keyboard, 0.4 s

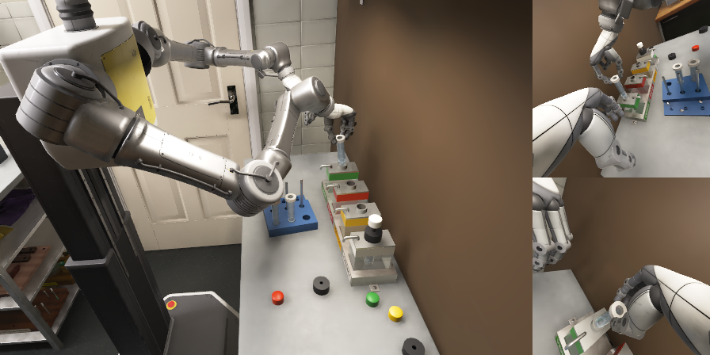R 203 519 957, 13 99 9, 84 -16 52, 26, tips 15 28 134, 26 69 136, 7 70 135, -11 47 60. L 81 517 1117, 0 100 0, -73 0 69, 70, tips 12 -8 134, 25 -94 136, 7 -94 136, -12 -94 132. Base. Camera 1615, -4 57 82, 100 7 0

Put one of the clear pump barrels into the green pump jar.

R> d2 f1 w1 k1 j1 x15 thumb -1 -4 1 index 0 1 0 middle 0 0 1
